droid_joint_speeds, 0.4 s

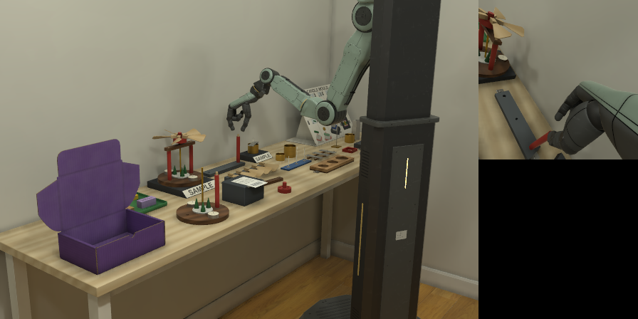R joints -24 18 97 20 -80 -28, 588 317 179, 3 5 -100, 58 81 6, 12, tips 19 34 149, 21 79 150, 8 52 89, -13 49 80. Torso joints 754. Base. Camera -1748 1265 735, 89 -36 -27, -38 -93 0

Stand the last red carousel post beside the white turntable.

[0.05, 0.00, -0.20, 0.04, 0.18, -0.11, 0.90, 0.000, 0.000, 0.000, 0.000, 0.000, 0.000, 0.000, 0.000, 0.000, 0.000, 0.000, 0.000, 0.000, 0.000, 0.000, 0.000]
